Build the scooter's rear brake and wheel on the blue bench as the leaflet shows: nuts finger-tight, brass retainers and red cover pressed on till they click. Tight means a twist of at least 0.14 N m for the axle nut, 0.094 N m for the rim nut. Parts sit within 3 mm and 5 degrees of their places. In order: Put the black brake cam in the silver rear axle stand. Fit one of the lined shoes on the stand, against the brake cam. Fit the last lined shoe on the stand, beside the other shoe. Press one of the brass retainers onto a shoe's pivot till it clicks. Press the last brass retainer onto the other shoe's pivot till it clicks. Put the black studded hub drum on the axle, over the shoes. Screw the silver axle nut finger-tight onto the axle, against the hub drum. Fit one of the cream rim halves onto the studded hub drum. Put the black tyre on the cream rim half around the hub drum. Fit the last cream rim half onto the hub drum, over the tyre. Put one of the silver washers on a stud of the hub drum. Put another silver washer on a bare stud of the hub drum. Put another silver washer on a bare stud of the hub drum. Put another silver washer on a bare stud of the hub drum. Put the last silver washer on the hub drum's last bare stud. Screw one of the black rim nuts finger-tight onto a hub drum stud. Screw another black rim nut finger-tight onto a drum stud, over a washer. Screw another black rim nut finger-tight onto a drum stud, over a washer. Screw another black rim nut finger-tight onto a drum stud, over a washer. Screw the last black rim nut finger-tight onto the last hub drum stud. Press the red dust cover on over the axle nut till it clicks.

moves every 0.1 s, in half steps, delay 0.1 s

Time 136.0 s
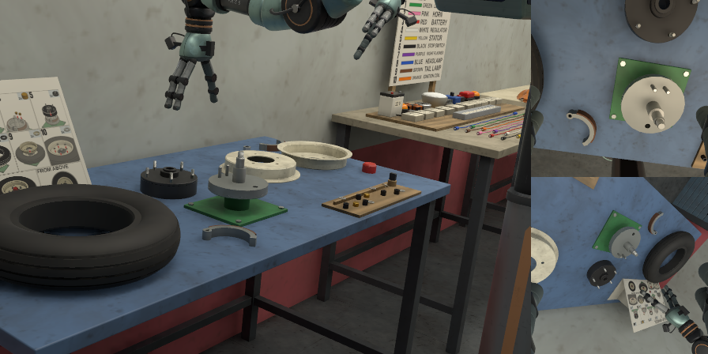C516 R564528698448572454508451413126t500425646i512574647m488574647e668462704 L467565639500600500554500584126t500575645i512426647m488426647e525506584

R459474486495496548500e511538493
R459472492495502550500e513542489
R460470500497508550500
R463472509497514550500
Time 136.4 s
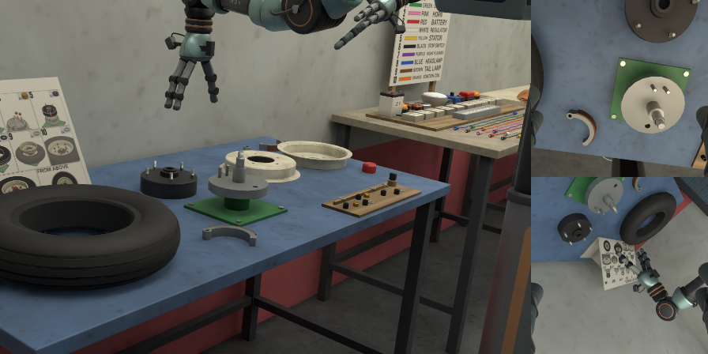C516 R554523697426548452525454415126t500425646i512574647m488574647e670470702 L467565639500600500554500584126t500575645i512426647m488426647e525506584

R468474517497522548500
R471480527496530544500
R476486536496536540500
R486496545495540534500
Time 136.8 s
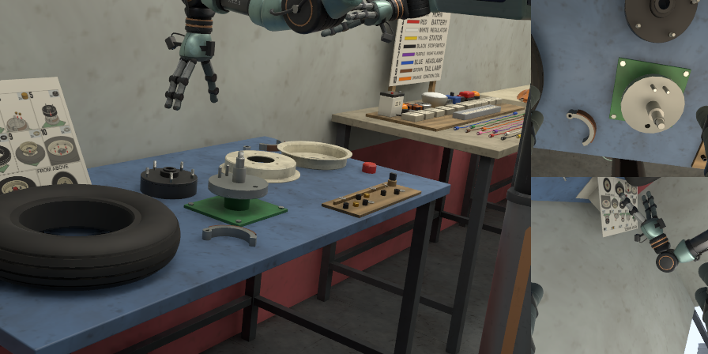C516 R547518703408521468522459412126t500425646i512574647m488574647e673481698 L467565639500600500554500584126t500575645i512426647m488426647e525506584

R497512552494546526500
R505528555493546515500
R513544551493546507500
R522558546492546501500
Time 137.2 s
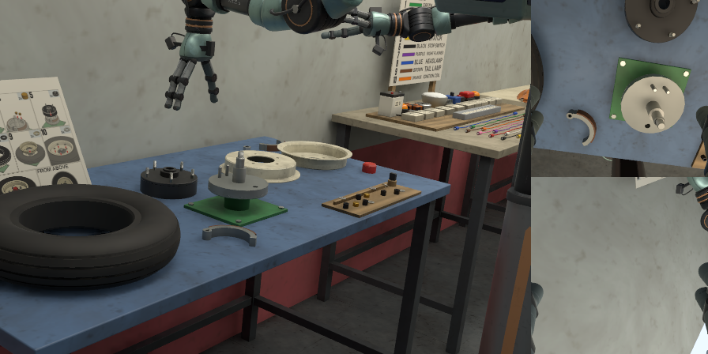C516 R547524716400508498498456410126t500425646i512574647m488574647e676493691 L467565639500600500554500584126t500575645i512426647m488426647e525506584

R530574541489544491500
R535592535488540481500
R540606528489536471500
R542614522488530459500
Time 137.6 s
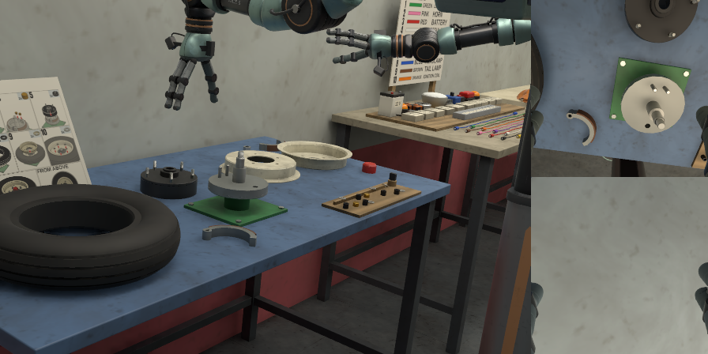C516 R554543725405520526468451419126t500425646i512574647m488574647e678504682 L467565639500600500554500584126t500575645i512426647m488426647e525506584

R542608518489520451500
R540592518491512449500
R541578514493506451500
R543566512492504453500
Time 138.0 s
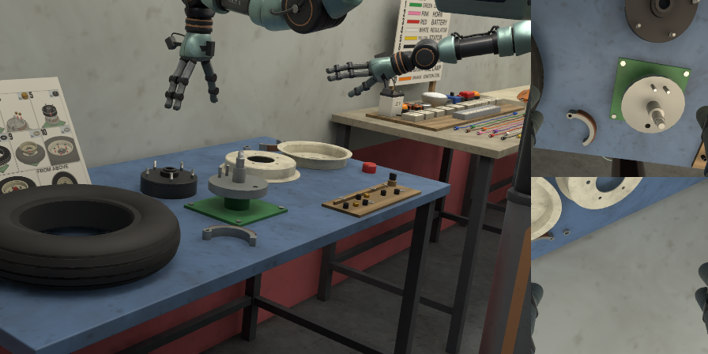C516 R562564729421552533444461427126t500425646i512574647m488574647e677508679 L467565639500600500554500584126t500575645i512426647m488426647e525506584

R547558509490502453500
R548550503490500455500
R548544499490498459500
R549540493488496461500
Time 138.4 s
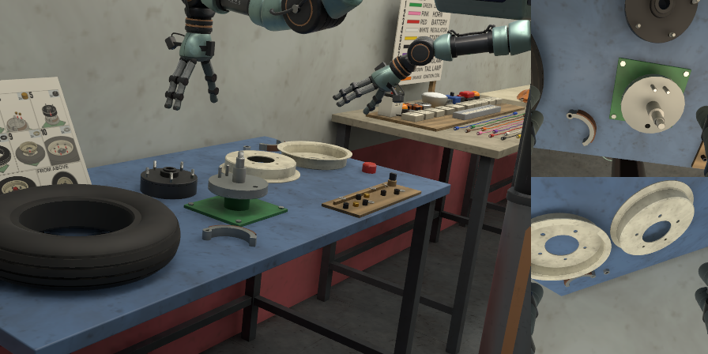C516 R572577731442576528434476429126t500425646i512574647m488574647e675509680 L467565639500600500554500584126t500575645i512426647m488426647e525506584

R549534491487494463500
R548526486487494465500
R548520484487494467500
R546516482485494468500
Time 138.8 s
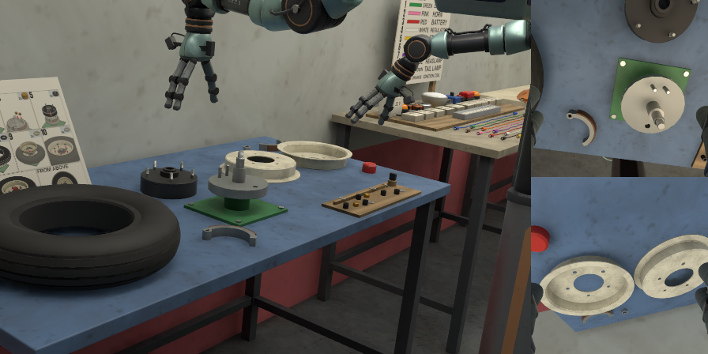C516 R583584728462591518432486428126t500425646i512574647m488574647e673509682 L467565639500600500554500584126t500575645i512426647m488426647e525506584

R542512482485494472500
R538508480486492475500
R538506480488492477500
R534502481488494481500
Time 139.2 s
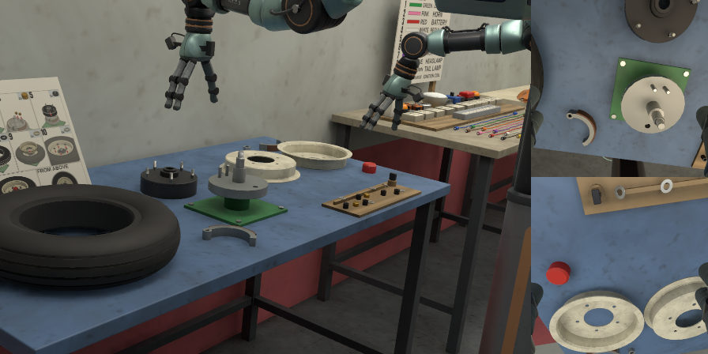C516 R591587725479597507434491425126t500425646i512574647m488574647e672510682 L467565639500600500554500584126t500575645i512426647m488426647e525506584

R530498483488494483500
R526496484490494483500
R521496486491496487500
R519496486491496489500
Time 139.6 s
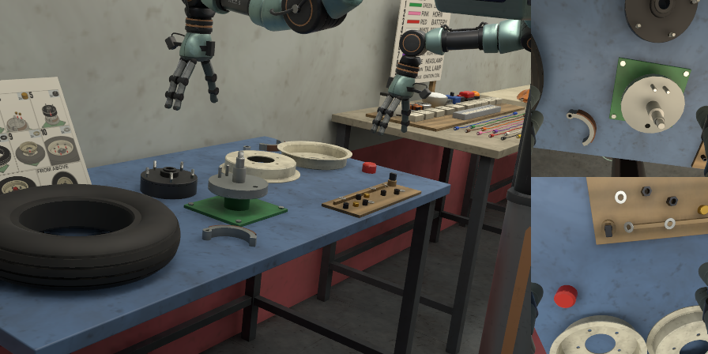C516 R597587722490599499436493424126t500425646i512574647m488574647e671510683 L467565639500600500554500584126t500575645i512426647m488426647e525506584

R517496488493496491500
R513496491495496493500
R509496493496498496500
hold
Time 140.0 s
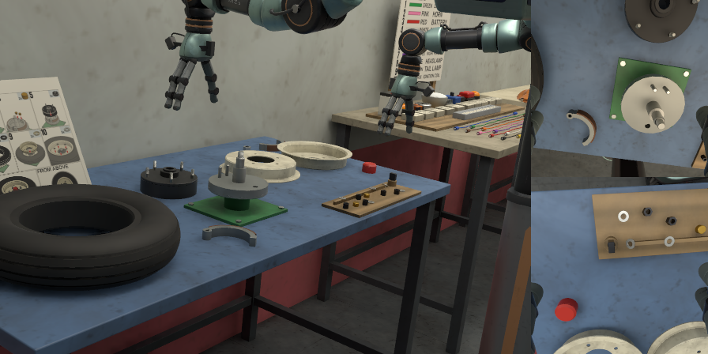C516 R600586720495600495438492422126t500425646i512574647m488574647e670510684 L467565639500600500554500584126t500575645i512426647m488426647e525506584

R502498496500500498500
hold
hold
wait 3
R503494494
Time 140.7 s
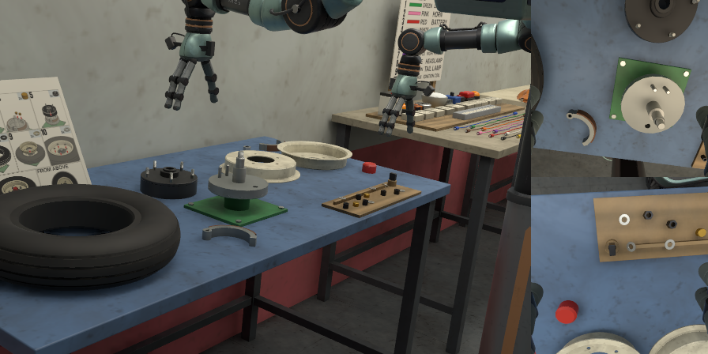C516 R600586720496600494438493422126t500425646i512574647m488574647e670510683 L467565639500600500554500584126t500575645i512426647m488426647e525506584

hold
hold
hold
R500500498t500505500i500495500m500495500
R500502498t500512500i500488500m500488500
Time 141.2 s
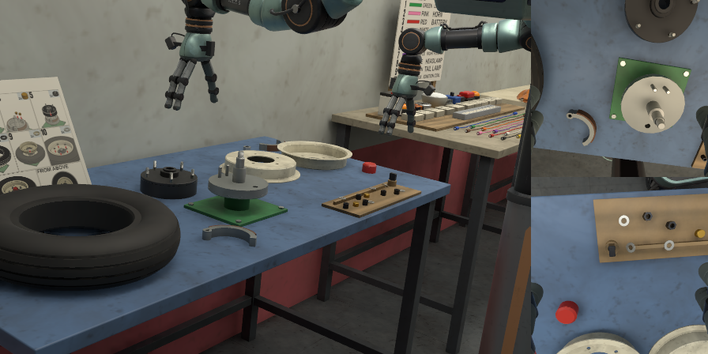C516 R600586719496600495438493422126t500426646i512573647m488573647e670510684 L467565639500600500554500584126t500575645i512426647m488426647e525506584

R500504496
R502504496t500510499i500489499m500489499
R502506498t500507500i500489500m500489500
R502508498t500506500i500489500m500489500
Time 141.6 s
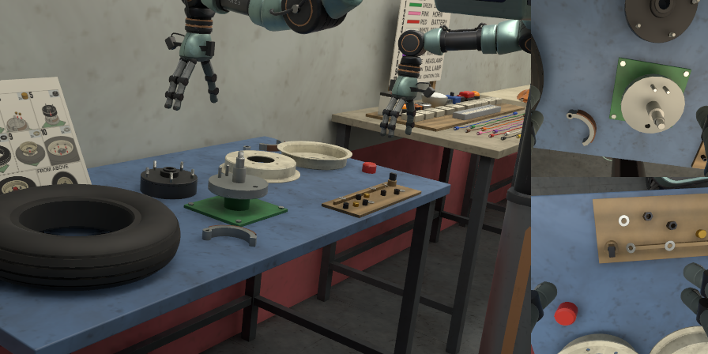C516 R600588719496600494438493422101t500439646i512558647m488558647e670511683 L467565639500600500554500584126t500575645i512426647m488426647e525506584

R500510496t500505500i500488500m500488500
R500510496t500506500i500489500m500489500
R500512498t500507500i500488500m500488500
R500514498t500508500i500488500m500488500
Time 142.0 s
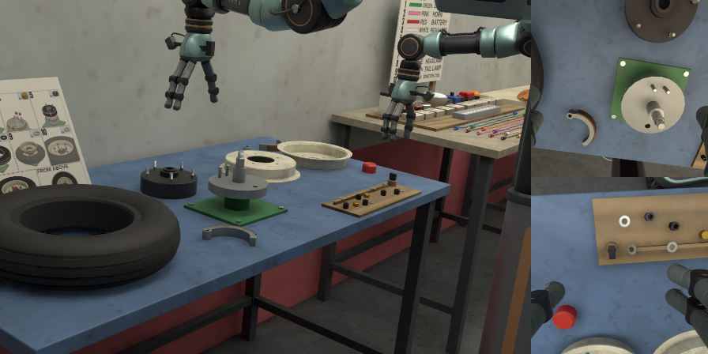C516 R600590719496600494438493422081t500446646i512545647m488545647e669513681 L467565639500600500554500584126t500575645i512426647m488426647e525506584

R500516496t500509500i500488500m500488500
R500516496t500509500i500488500m500488500
R500518498t500509500i500488500m500488500
R500518498t500509500i500488500m500488500
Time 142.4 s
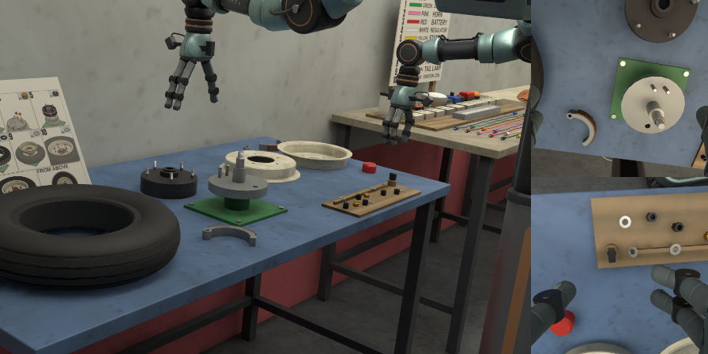C516 R600594719496600494438493422057t500457646i512531647m488531647e667516679 L467565639500600500554500584126t500575645i512426647m488426647e525506584

R500518496t500511500i500488500m500488500
R502520496t500512500i500494500m500494500
R502520498t500512500i500495500m500495500
R500520498t500513500
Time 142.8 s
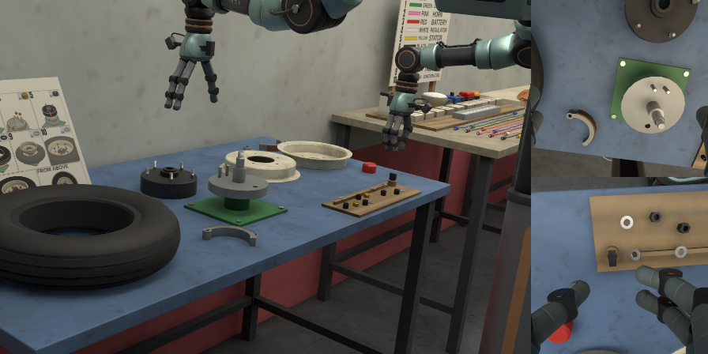C516 R600599719496600494437493422034t500470646i512521647m488521647e665519677 L467565639500600500554500584126t500575645i512426647m488426647e525506584

R500518498t500504499i500496499m500496499
R500518498t500513495i500489496m500489496
R500518498t500503499i500498499m500498499
R500518498t500511497i500494498m500494498
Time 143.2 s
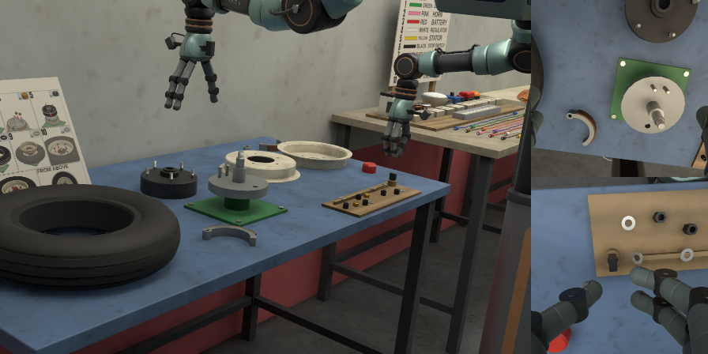C516 R600603720496600494438493422015t500481643i512513645m488513645e663522675 L467565639500600500554500584126t500575645i512426647m488426647e525506584

R500516496t500498502i500506502m500506502
R502512496t500502500i500500501m500500501
R502512498t500496502i500505502m500505502
R500512498i500503501m500503501
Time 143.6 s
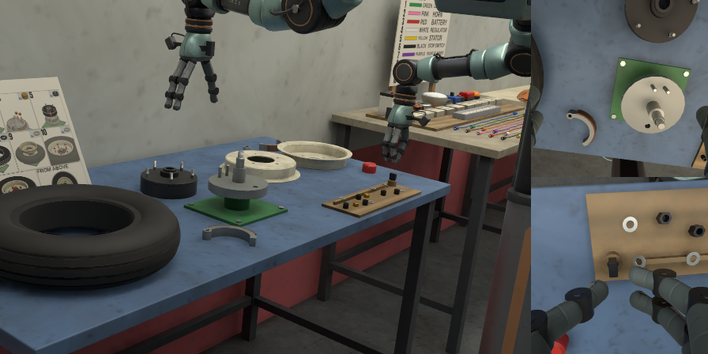C516 R600607719496600494438493422017t500482644i512516646m488516646e661524674 L467565639500600500554500584126t500575645i512426647m488426647e525506584

R500510498
R500508498
R500506498
R500506496
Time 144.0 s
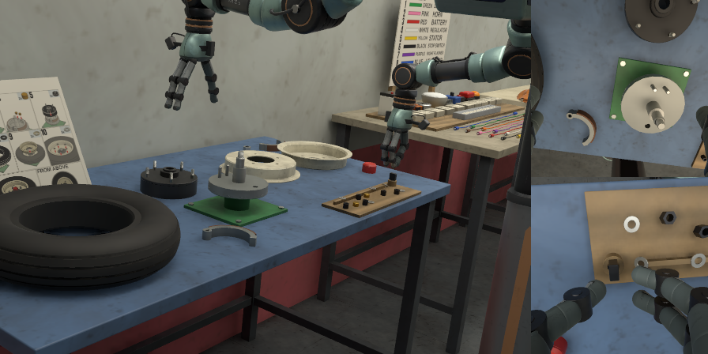C516 R600609720496600494438493422021t500480645i512519647m488519647e659525673 L467565639500600500554500584126t500575645i512426647m488426647e525506584

R502504496
R502502498
R500500498
hold
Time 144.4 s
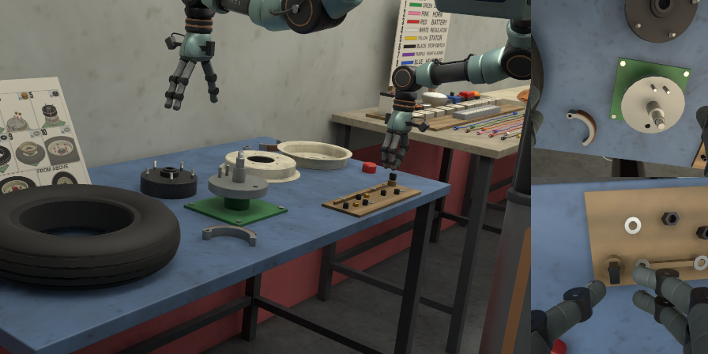C516 R600611719496600494438493422021t500480645i512519647m488519647e659525672 L467565639500600500554500584126t500575645i512426647m488426647e525506584

hold
hold
R506506501
R508516503500498500500
R506520501
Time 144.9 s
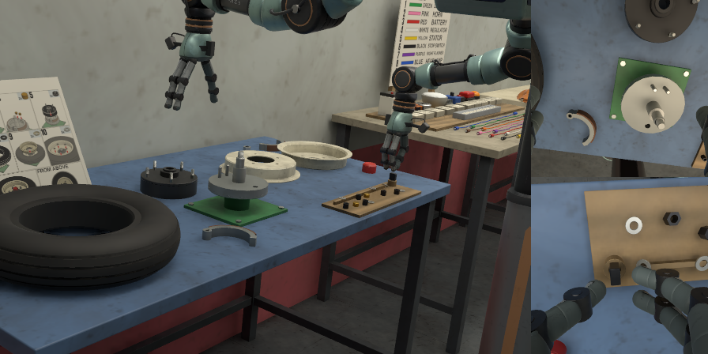C516 R601612720496600494438493422021t500480645i512519647m488519647e658526672 L467565639500600500554500584126t500575645i512426647m488426647e525506584

R502518498
R502520496
R500518496
R500512498
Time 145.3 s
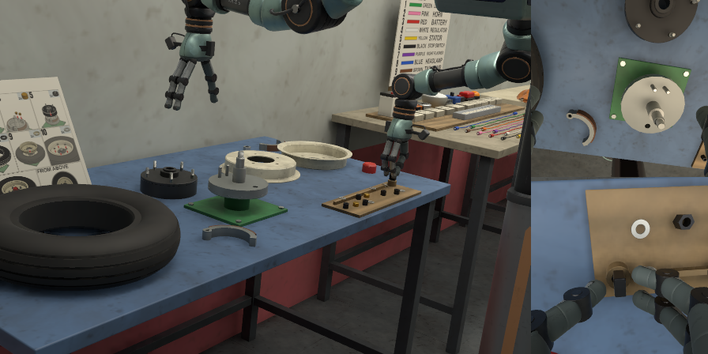C516 R601617720496600494438493422021t500480645i512519647m488519647e656528671 L467565639500600500554500584126t500575645i512426647m488426647e525506584

hold
R500500498
Rt500503500i500496500m500496500
Rt500504500i500495500m500495500
Ri500495500m500495500
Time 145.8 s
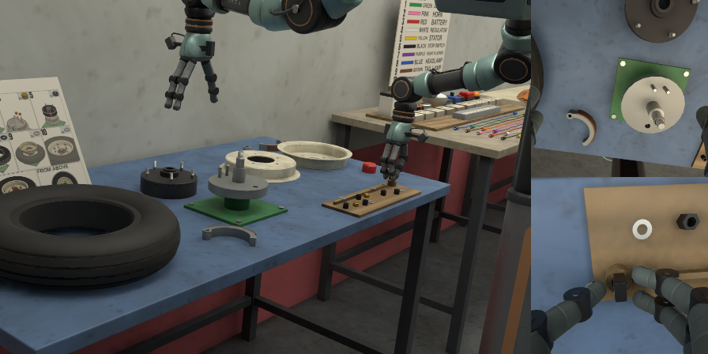C516 R601618720496600494438493422019t500481645i512517647m488517647e655528671 L467565639500600500554500584126t500575645i512426647m488426647e525506584

Rt500504500i500495500m500495500
Rt500504500i500495500m500495500
Rt500504501
Rt500504501
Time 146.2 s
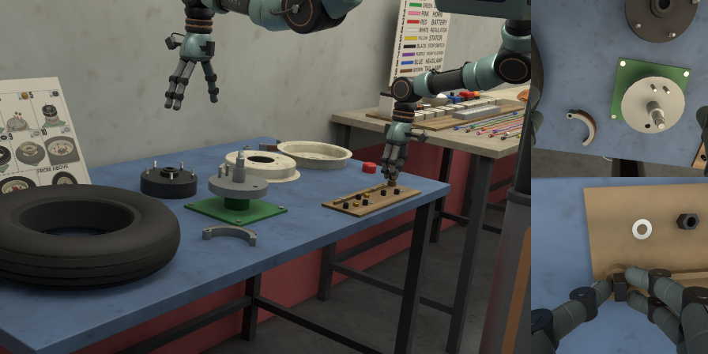C516 R601618720496600494438493422009t500486645i512512647m488511647e655528671 L467565639500600500554500584126t500575645i512426647m488426647e525506584

R502498498t500502499i500497499m500497499
Rt500507496i500493497m500494497
Rt500509495i500492496m500492496
Rt500508496m500493497
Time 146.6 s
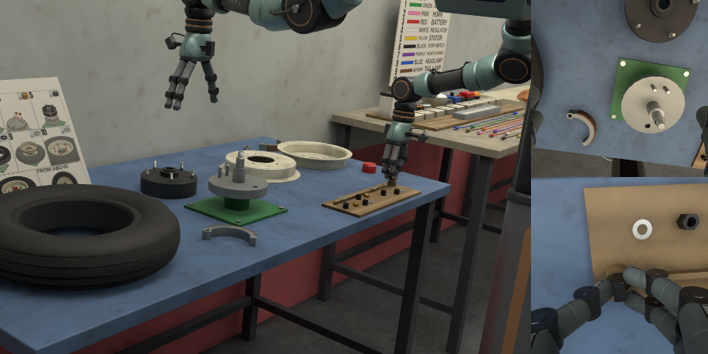C516 R601618720496600494438493422005t500488645i512510646m488510646e655528671 L467565639500600500554500584126t500575645i512426647m488426647e525506584

Rt500505498i500495498m500496499
Rt500505498i500493498
R500494498
R500486498t500506498m500497499
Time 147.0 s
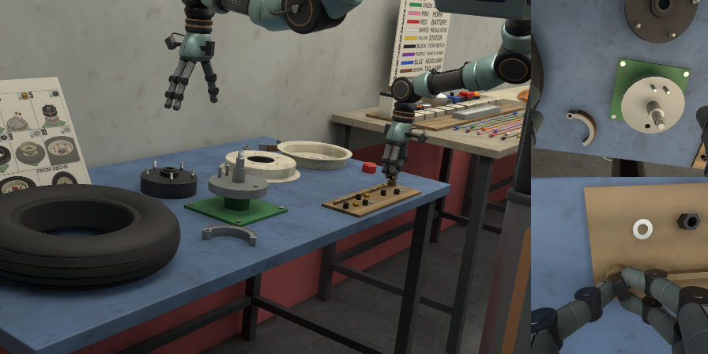C516 R601618720496600494438493422002t500489644i512510646m488507645e655528671 L467565639500600500554500584126t500575645i512426647m488426647e525506584

R500474498
R502466496
R502462496
R500448496
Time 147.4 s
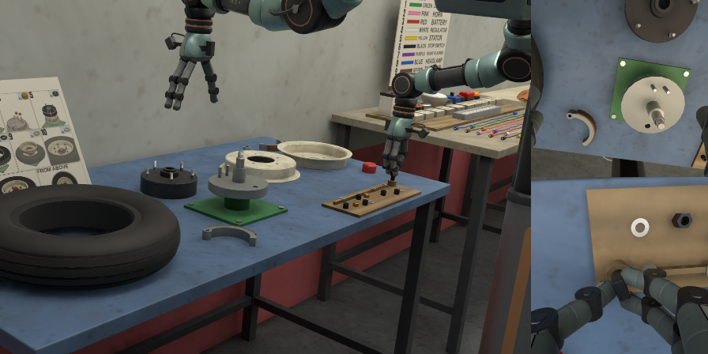C516 R601613720496600494438493422002t500489644i512509646m488507645e659526672 L467565639500600500554500584126t500575645i512426647m488426647e525506584

R500432498
R500430498t500505498
R500444498t500506498
R500468496t500505498m500498500
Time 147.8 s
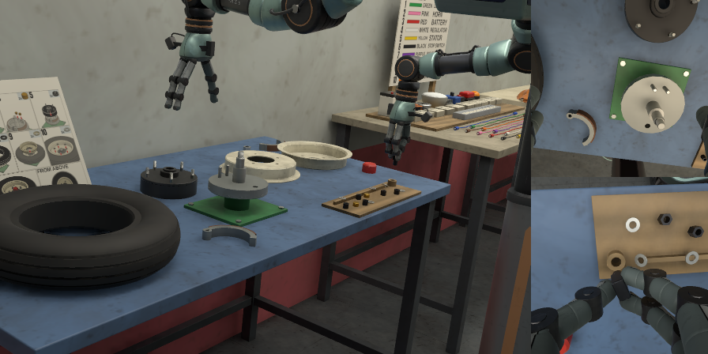C516 R601601720496600495438493422002t500489644i512509646m488507645e665519677 L467565639500600500554500584126t500575645i512426647m488426647e525506584

hold
R500496496m500499500
Rt500504499i500494498
Rt500503499i500495498 B500501501
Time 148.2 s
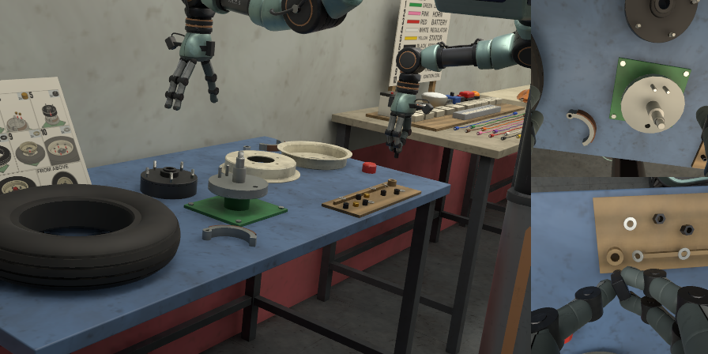C516 R601598720496600494438493422002t500489645i512509646m488507646e666518678 L467565639500600500554500584126t500575645i512426647m488426647e525506584

B500504507
Ri500496498m500501500 B500512519
Rt500502499 B500521533
B499530547
